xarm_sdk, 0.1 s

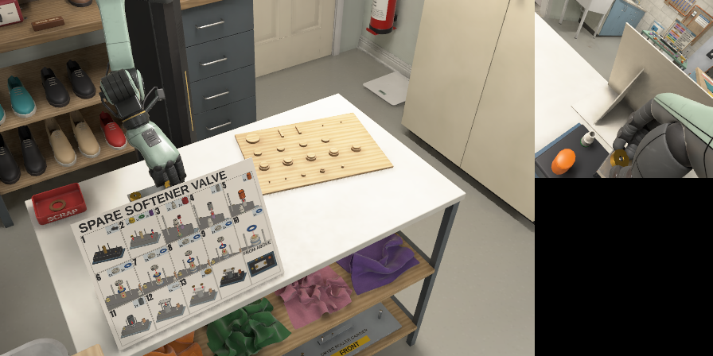R 608 339 153, -1 0 -100, 60 80 -1, 19, tips 19 37 148, 31 75 150, 8 75 149, -14 49 74. Base. Camera 1536 791 1042, -73 -16 -66, -20 98 -1
arm.set_servo_cartesian([608.1, 339.3, 153.1, -179.5, -0.6, 143.4])
arm.set_gripper_position(137)
arm.move_thumb(18.8, 37.3, 147.9)
arm.move_index(31.0, 75.1, 149.6)
arm.move_middle(8.2, 74.7, 149.4)
arm.move_ring(-13.7, 48.7, 74.0)
base.move(0.0, 0.0, 0.0)

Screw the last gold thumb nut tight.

arm.set_servo_cartesian([607.9, 340.3, 153.2, -179.6, 0.0, 122.9])
arm.set_gripper_position(26)
arm.move_thumb(21.8, 52.7, 143.1)
arm.move_index(29.0, 66.1, 147.5)
arm.move_middle(7.9, 65.9, 146.5)
arm.move_ring(-13.7, 49.8, 71.1)
base.move(-0.1, -0.1, 0.0)
